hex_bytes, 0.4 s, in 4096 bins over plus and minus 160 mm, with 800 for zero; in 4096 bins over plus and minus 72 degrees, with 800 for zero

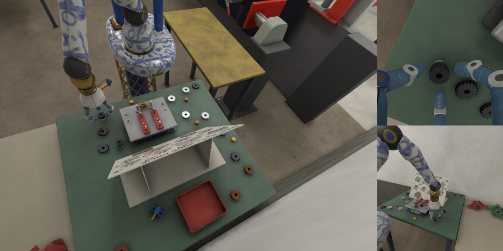R -305 678 446, -1 100 0, 49 1 -87, 43, tips 0 -29 146, 26 15 146, -25 15 146. Base. Camera 725, 10 85 52, 99 -12 0

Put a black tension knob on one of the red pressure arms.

7FF80488D800800800CA980085C7FF7AE7DA80484C7DE803800800800
